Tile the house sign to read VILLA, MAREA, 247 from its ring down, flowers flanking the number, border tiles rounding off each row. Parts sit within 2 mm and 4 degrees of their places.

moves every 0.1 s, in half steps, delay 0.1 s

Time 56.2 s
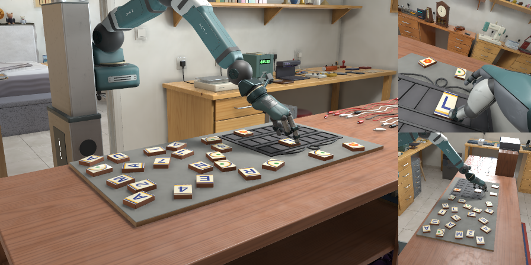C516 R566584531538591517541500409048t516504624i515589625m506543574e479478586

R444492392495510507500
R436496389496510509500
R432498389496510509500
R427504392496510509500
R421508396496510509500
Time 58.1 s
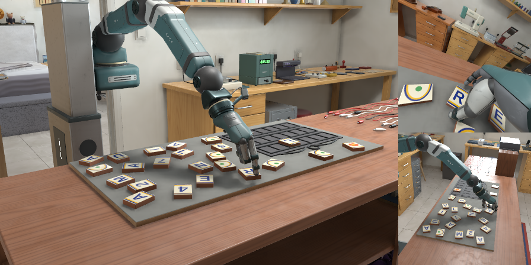C516 R531587479526596507526500403048t516504624i515589625m506543574e464491564

R503522500
R500514500t499506500i500493500
R500508500t499512500i500487500
Rt500512500i500488500
Rt500511500i500488500
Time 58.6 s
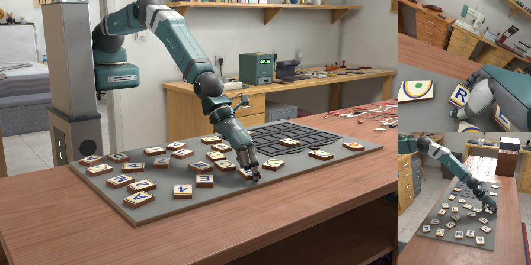C516 R531591479526596507526500403044t515506624i515586625m506543574e464494564

Rt500499500i500499500
Rt501507499i501493499m500500499
Rt501515499i502486498m500500497
Rt501521498i502481497
Rm500500497
Rt501523497i502480496m500500497
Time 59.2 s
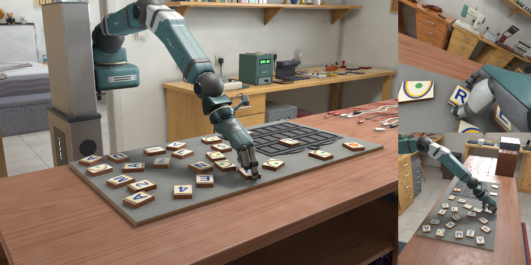C516 R532591479526596507526500403034t515511624i515577625m506544572e464494564

Rm500500497
Rm500500497
R498500499t501522497m500500497
R498494499
R500488497m500500497
R500478500
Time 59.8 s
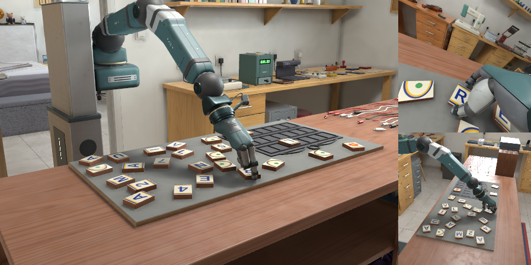C516 R531591479526596507526500403034t515512625i515577625m506544567e464494564

R502472504
R515470520501498498500m500501498
R532472542501496498500
R551476570501492496500
R562480592501488496500
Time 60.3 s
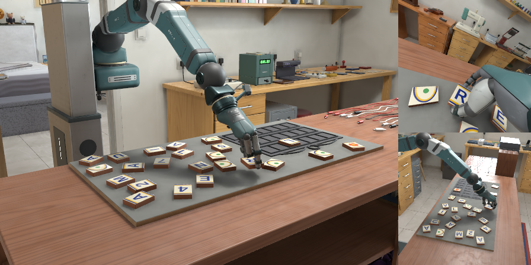C516 R535584483527596508528500404034t515512625i515577625m506544563e465488567

R568484609501486496500
R569488617502486494500
R566492625503486495500
R561494629503486495500
R556498629503486495500
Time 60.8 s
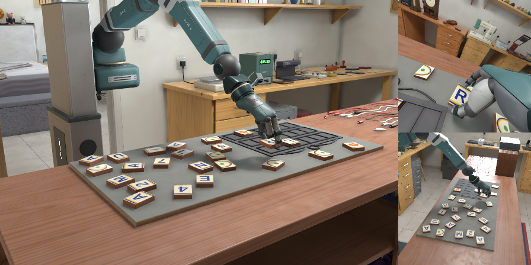C516 R552580512530595512539500408034t515512625i515577625m506545563e472477579

R550502630503484495500
R546504633503484495500
R541506634505486493500
R530510621503486495500
R522514601502488497500
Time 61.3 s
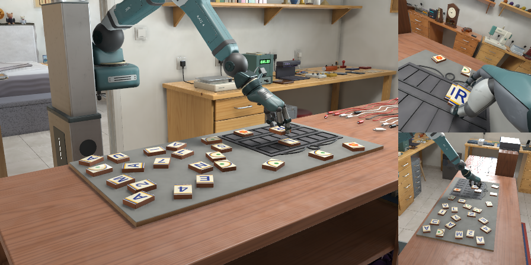C516 R564581546533593519551500414034t515512625i515577625m506545563e478470592

R514518571504492498500
R509518546503496500500
R506512523501498498500
hold
hold
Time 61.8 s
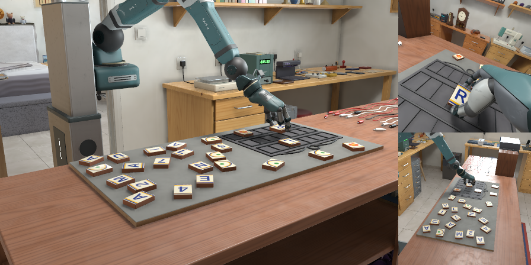C516 R567585563533592523557500418034t515512625i515577625m506545563e481469598

R500498500
Rt502520497i501482496
Rt502516498i501485497
Rt502514499i501487498
Rt501512499i502489499
Rt500511499i501490499
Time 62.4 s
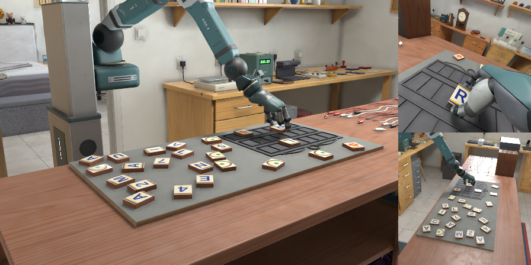C516 R567585563533592523557500418034t516512624i514577625m506545563e482469598

Rt500510499
Rt500509499i501491499
R500502500
R501514498499498502500i501492499
R504524498498496503500t500508499
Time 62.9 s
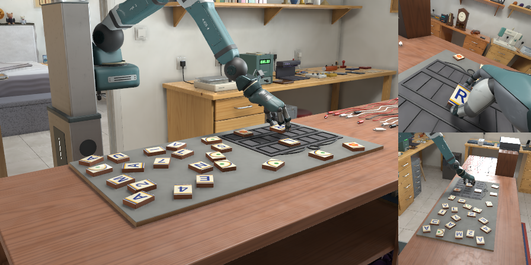C516 R567585563533592523557500417035t516511624i515577625m506545563e482470598

R504524498498496503500
R498518499
R498508499t500508500m500500501
hold
R500502500
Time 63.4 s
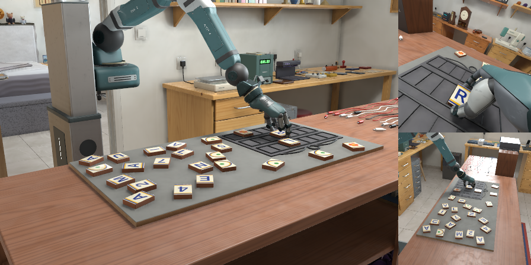C516 R568590562531592522558500419035t516511624i515577625m506545563e483473597

hold
hold
Rt500504500i501496500
Rt500499500i500499500
Rt500498500i500502500
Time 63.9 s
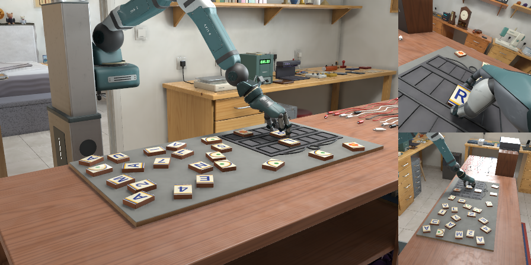C516 R568590562531592522558500419036t516511624i515577625m506545564e483473597

Rt500496500i500504500
Rt500491500i500512500m500499503
Ri500513500m500499506
Rt499497500i500508500m500500506
Rt499501500i500502500m500500506
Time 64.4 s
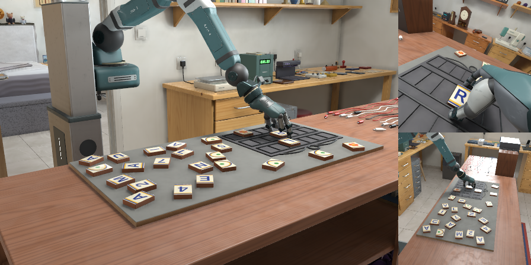C516 R567590562531592522558500419046t516504625i515585626m506544565e483473597

R500498500m500500505
Rt500502500
R500492500
R500482500
R496474488500502500500
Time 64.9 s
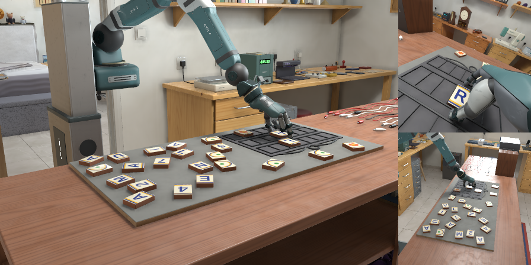C516 R568589562531592522558500419048t515504624i515590626m506544574e483473597

R488474465500506500500
R479478436500510500500
R470482411499514502500
R461486392499518502500
R451490382500520500500
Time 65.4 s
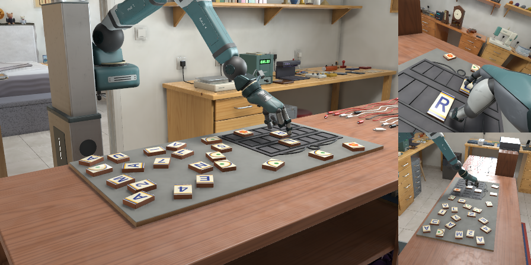C516 R564583550532593520553500415048t515504624i515590626m506544574e479470593

R443492379500522500500
R437494380499520502500
R433496382499520502500
R428500386499520502500
R423500390499520502500
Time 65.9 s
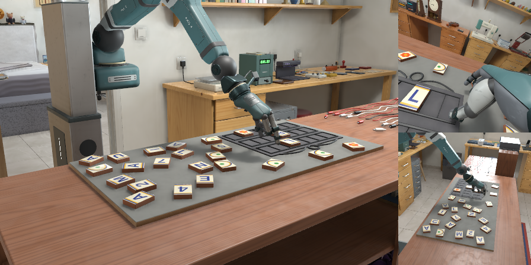C516 R549581519534593513536500407048t515504624i515590626m506544574e471472581

R419502392499520502500
R414504396499520502500
R410504398499520502500
R405506402499520502500
R402510407499520502500
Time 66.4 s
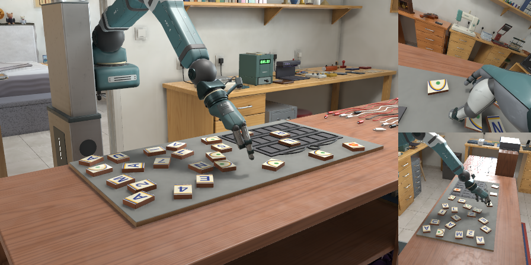C516 R528582491535593507518500402048t515504624i515590626m506544574e462477570

R408512416499518502500
R417514430499516502500
R435516447500512500500
R454516465500508500500
R472512480
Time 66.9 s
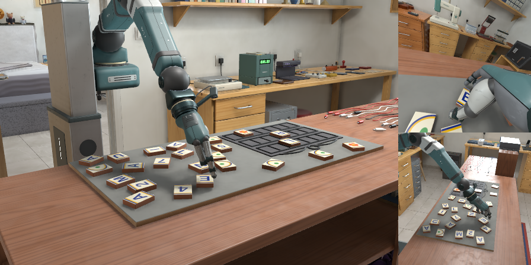C516 R507585471535594502503500400048t515504624i515590626m506544574e453483561

R486506492500502500500
R497500498
hold
hold
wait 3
R501510498498500499500
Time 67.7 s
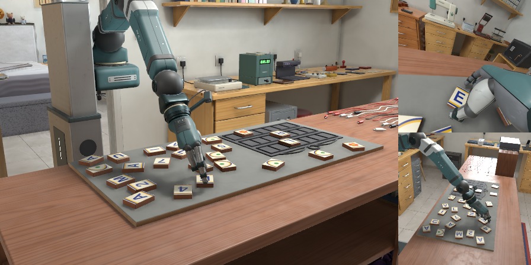C516 R503587469535594501501500400048t515504624i515590626m506544574e451484560

R500520497
R500522497
R500516500t500505500i500495500
Rt500511500i500489500
Rt500511500
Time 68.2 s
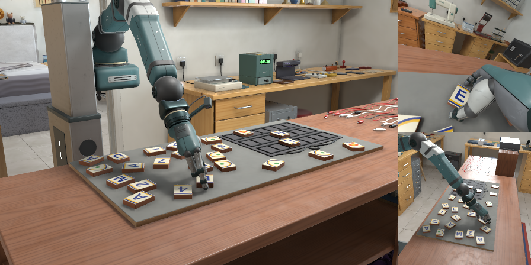C516 R503591468535594500501500400047t515505624i515589626m506544574e452487559

R500502500t500511500i500490500
Rt500510500i500499500
Rt500505499i501494499
Rt501512499i502487498m500500497
Rt501517497i502479496
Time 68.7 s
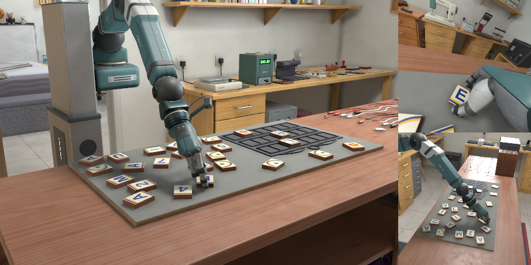C516 R503591469535594500501500400034t515513625i515580625m506544574e452487559

Rt501519498i502481497m500500497
Rt501522497i502480497m500500497
Rm500500497
Rt501521497m500500497
R498500499i501480496m500500497
hold
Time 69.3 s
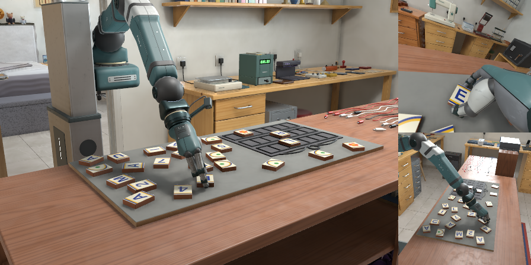C516 R503591468535594500501500400033t515513625i516578626m506544568e452487559

Rm500500497
R498496499
R500488500m500500497
R500478500
R503472502
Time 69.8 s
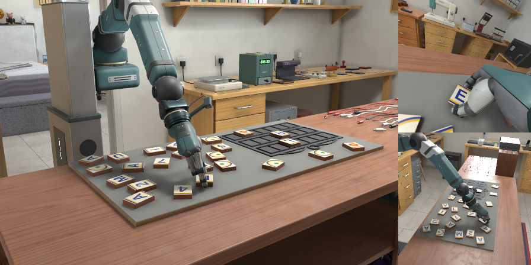C516 R503590468535594500501500400033t515512625i514578625m506544565e452486559

R520472517500496500500i503480496m500501499
R541472536500492500500
R564476559500488500500
R580482578500484500500
R589486592502480501500
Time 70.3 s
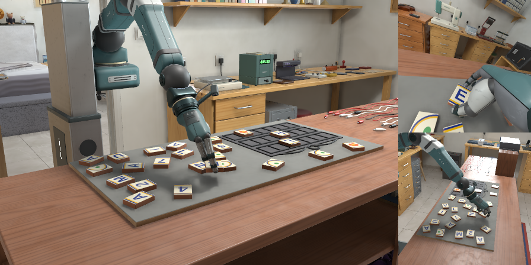C516 R511583475535594502506500400034t515512625i515577625m506545563e454480563

R592488601500478500500
R591492608500478500500
R586494611500478500500
R581496615500478500500
R575498619502478501500
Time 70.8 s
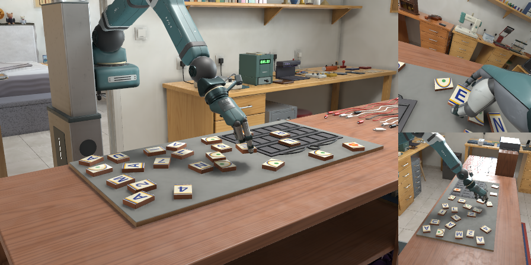C516 R531581499534594508523499403034t515512625i515577625m506545563e464472574

R570500623502478501500
R566502625500478500500
R561506626500478500500
R555510627500478500500
R543512616500480500500
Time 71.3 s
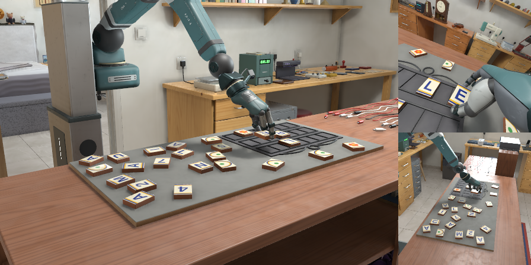C516 R551581534531594515545500410034t515512625i515577625m506545563e473467587

R535514600500484500500
R524516570502488501500
R515516545502492501500
R507510522
R501504508
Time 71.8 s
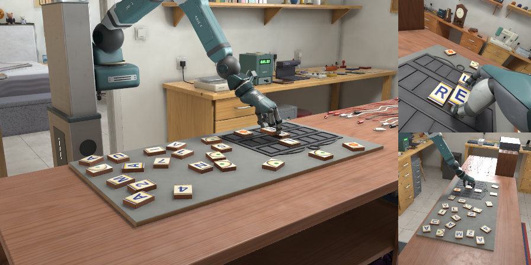C516 R558585556528594520556500417034t515512625i515577625m506545563e478467595

hold
hold
Rt502519497i502482497
Rt502516498i501486498
Rt502513498i501488498
Rt501512499i501489499
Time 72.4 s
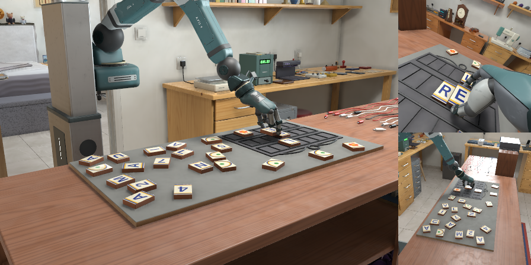C516 R559585557528594520557500418034t515512624i516578626m506545563e478467596

Rt500510499i500490499
Ri500491499
R500500500t500509499i500491499
R501512498t500508499i501492499
R500522497
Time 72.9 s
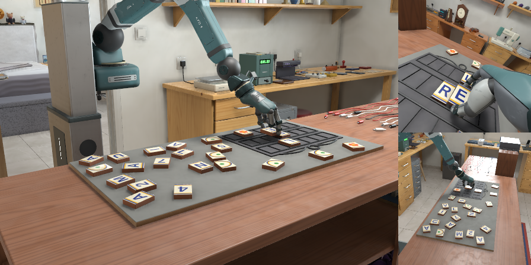C516 R559585557528594520557500418035t516512624i514578626m506545563e478467596

R500522497m500500501
R498514499t500508500
R499506502
hold
R500502500i501493499
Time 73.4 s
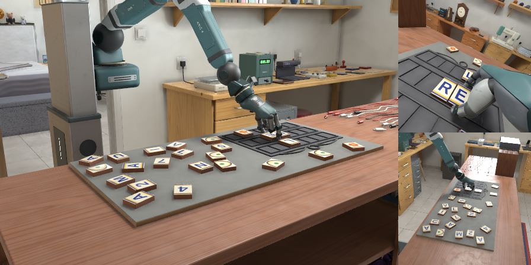C516 R559589556528594520557500418035t516512624i515578625m506545563e480470594

hold
Rm500500501
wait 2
Rt500504500i500497500
Rt500499500i500499500m500500499
Rt500498500i500502500
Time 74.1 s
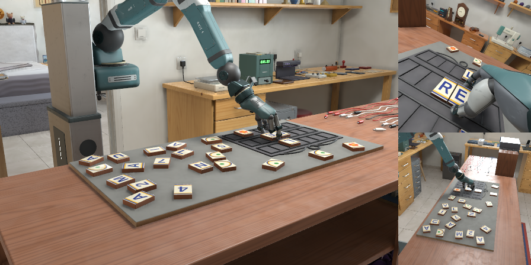C516 R559590556528594520557500418035t516512625i515578625m506545564e480470594

Rt500496500i500504500
Rt500492500i500511500m500499503
Rt500492500i500511500m500499506
Rt500496500i500507500m500498507
Ri500501500m500500506
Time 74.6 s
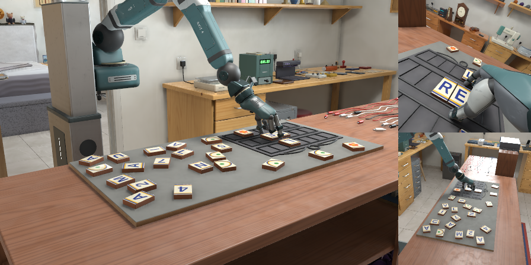C516 R559590556528594520557500418049t515503625i515589625m506544568e480470594

Rt500501500m500500505
R500498500
R500492500m500500502
R500482500t500501500
R496474485500502500500m500500501
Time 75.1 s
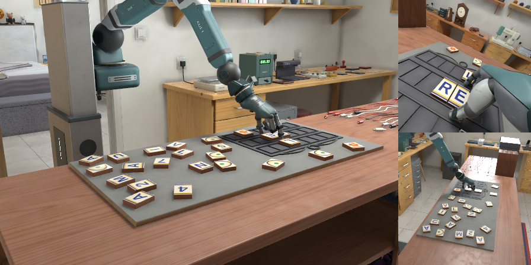C516 R559589556528594520557500418048t515504625i515589625m506543574e480470595

R490472461499506502500
R481476430499510502500
R473482403499514502500
R463486382498516503500
R451490371498518503500
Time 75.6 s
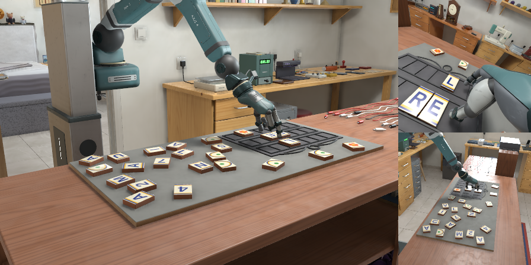C516 R554583540529594517549500413047t515504625i515589625m506543574e475468590

R443492369498518503500
R437494370498518503500
R430498373498518503500
R425500377498518503500
R421500379498518503500
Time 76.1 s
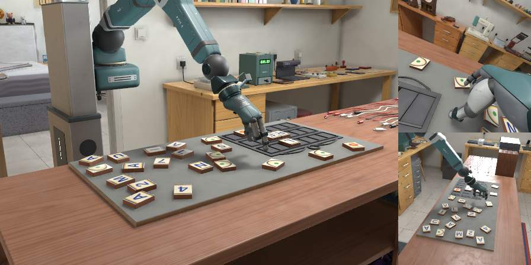C516 R539581506528595511534500406047t515504625i515589625m506543574e468473577

R415502381498518503500
R408504387498518503500
R406504390498518503500
R401506394498518503500
R396510400498518503500
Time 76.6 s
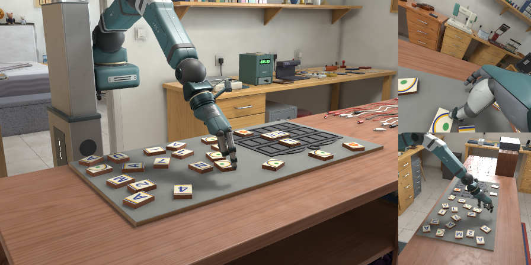C516 R516582476526596505519500402047t515504625i515589625m506543574e458481565

R399512410499516502500
R411514425499514502500
R430514443499510502500
R450516463499506502500
R471512479499504502500
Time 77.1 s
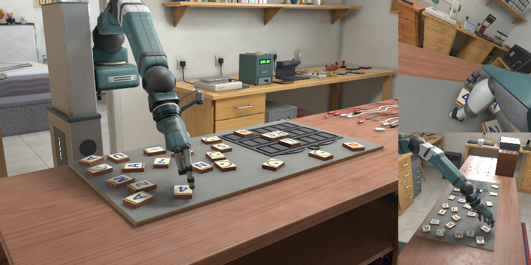C516 R494586456525597502506500400047t515504625i515589625m506543574e448491556

R487506491
hold
hold
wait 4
R498502496501502498500
R495506489501504498500
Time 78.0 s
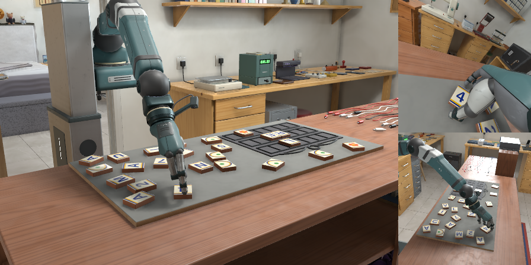C516 R492587455524597501505500400047t515504625i515589625m506543574e446493554

R496512492
R500514497
R500516500
R500514500t500505500i500494500
Rt500511500i500488500
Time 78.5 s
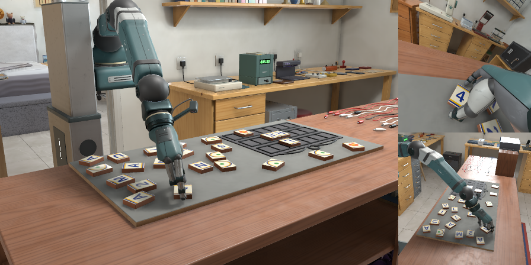C516 R491590453525597501503500400047t515504625i515589625m506543574e446497554

hold
R500500500t500510500i500488500
Rt499498500i500499500
Rt500506499i501493499m500500499
Rt501514498i502486498m500500497
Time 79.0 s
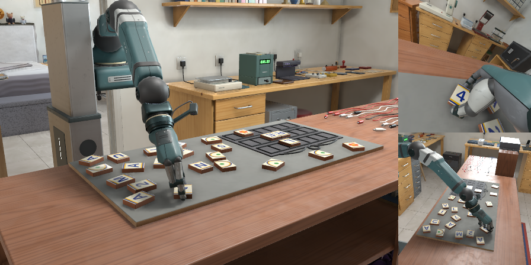C516 R491591453525597501503500400035t515511625i515579626m506543574e446498553

Rt501521497i502481496
Ri502482497m500500497
Rt501522497i502479496m500500497
Rm500500497
Rm500500497
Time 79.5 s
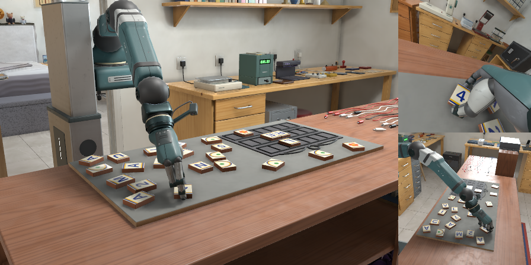C516 R491591453525597501503500400033t515512624i515577625m506543570e446498553

R500498500m500500497
R500494500
R500488500m500500497
R500478500
R503472502t502522497m500500497
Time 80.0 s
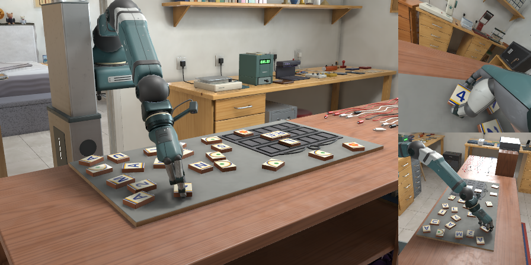C516 R491590453525597501503500400033t515512624i515577625m506543566e446497554

R520472517500498500500
R541478536500494497500
R565480558500492497500m500501499
R580484573501488496500
R588486586501488496500
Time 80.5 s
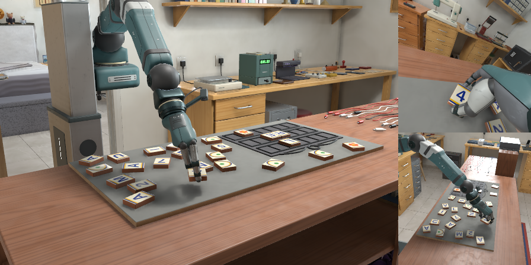C516 R501583462527596502508500400033t515513624i515578625m506544563e449488557

R593488594501486496500
R591490600501486496500
R586492604502486494500
R582494609502486494500
R578496611502486494500
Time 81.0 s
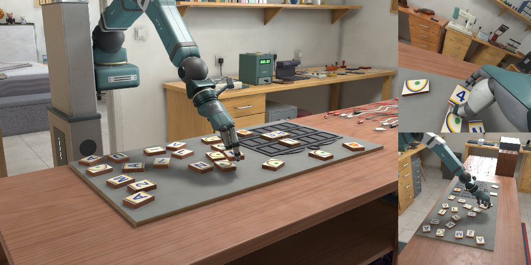C516 R524580488531595506520499402034t515513624i515578625m506544563e459477568

R573496615502486494500
R570496620502486494500
R564498621502484494500
R559500625503484495500
R554500626503484495500
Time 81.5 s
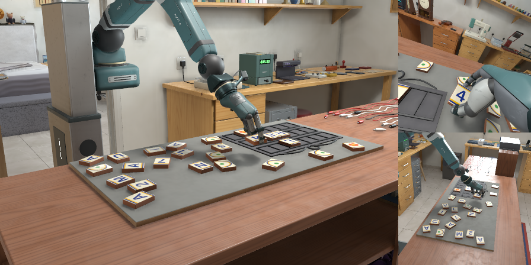C516 R542580518535593511533499406034t515513624i515578625m506544563e467469580

R549500629503484495500
R543502630505484493500
R536504633505484493500
R529508633505484493500
R525508632503484495500
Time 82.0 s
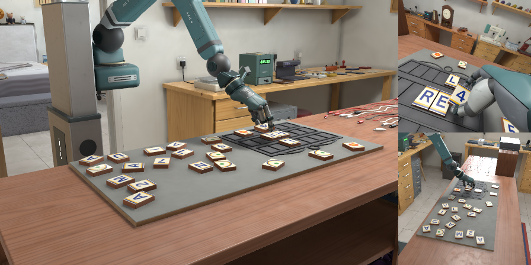C516 R552580552537591519547499412034t515513624i515578625m506544563e473463593

R517512619505486496500
R510514600505488496500
R506514572502490497500
R504514547501494498500
R503508524
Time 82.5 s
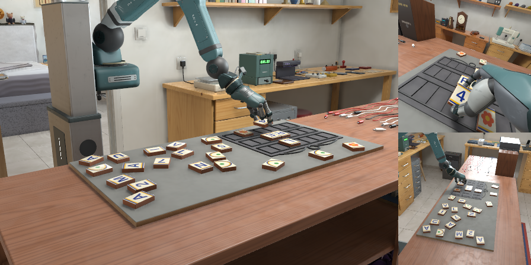C516 R555583576538589525556499417034t515513624i515578625m506544563e478461604

hold
R500500503500500500500
hold
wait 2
Rt503517498i501483498m500501500
Rt503514498i501486498
